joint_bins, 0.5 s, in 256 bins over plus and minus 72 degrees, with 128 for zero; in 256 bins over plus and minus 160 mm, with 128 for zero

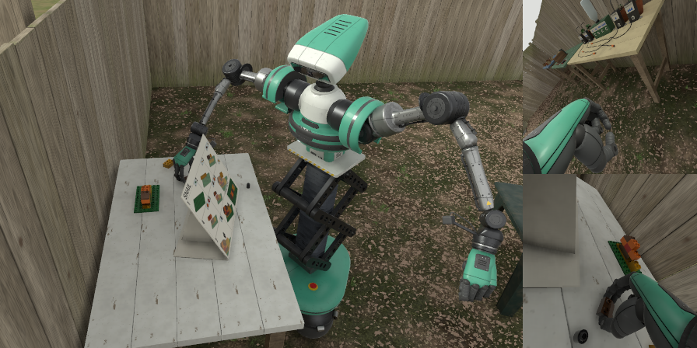R joints 49 90 -76 111 54 -22 31, 435 -390 16, 1 0 -100, 98 20 1, 27, tips 15 24 125, 24 67 126, 6 67 125, -10 40 66, -21 39 59. L joints 3 131 -72 86 43 30 91, 255 734 174, -1 0 -100, -90 -43 1, 0, tips 17 -37 106, 18 -57 108, 6 -43 74, -10 -40 66, -21 -39 59. Torso joints 231. Base. Camera 1157 872 1001, -57 -61 -55, -75 65 5

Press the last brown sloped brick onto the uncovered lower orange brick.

129 130 129 130 132 126 126 28 129 140 122 127 120 125 127 121 125 128 128 125 128 128 125 128 128 128 128 128 128 128 1 128 128 128 128 128 128 128 128 128 128 128 128 128 128 128 128 128 128 128
